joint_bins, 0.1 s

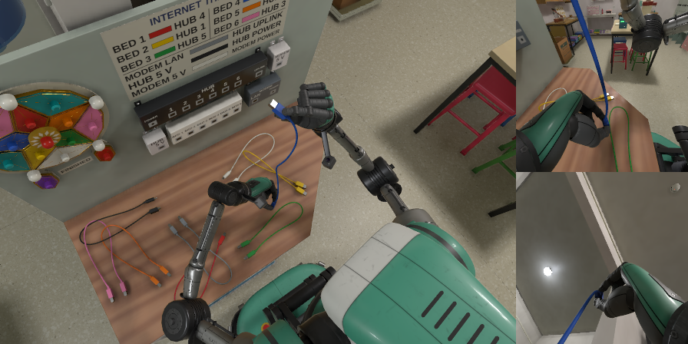R joints 69 24 -29 106 6 25 58, 461 -3 596, 27 89 37, -41 -24 88, 1, tips 14 36 124, 16 58 126, 7 45 63, -11 43 56, -22 42 51. L joints 60 30 -48 102 90 -79 5, 424 -25 117, -49 -21 -85, -45 89 4, 2, tips 15 -35 124, 16 -60 125, 7 -44 67, -10 -40 60, -21 -40 54. Torso joints 192. Base. Camera 237 261 1099, 28 -29 -92, -55 -83 9

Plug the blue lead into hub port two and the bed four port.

123 129 129 131 128 127 126 0 128 128 128 128 128 128 128 128 128 128 128 128 128 128 128 130 130 129 131 127 127 128 0 128 128 128 128 128 128 128 128 127 128 128 127 128 128 128 128 128 128 128
